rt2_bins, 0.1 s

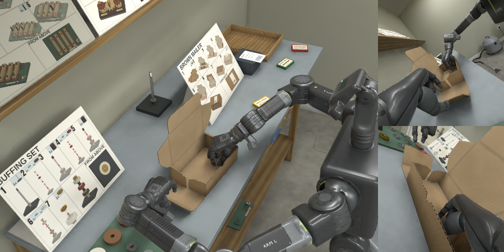R 506 13 19, 12 9 -99, 79 59 15, 0, tips 15 38 124, 16 57 126, 6 44 75, -10 40 66, -21 39 60. L 523 297 102, 2 -47 -88, -9 88 -47, 21, tips 15 -20 124, 15 -70 125, 6 -43 74, -10 -40 66, -21 -39 60. Base. Camera -56 1043 1177, 43 -64 -64, -85 -52 -4

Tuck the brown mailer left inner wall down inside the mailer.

0 128 128 128 128 128 128 239 128 128 128 128 128 128 128 128 128 128 128 128 128 128 128 128 127 120 128 128 128 199 128 128 128 129 129 128 128 128 128 128 128 128 128 128 128 128 128 128
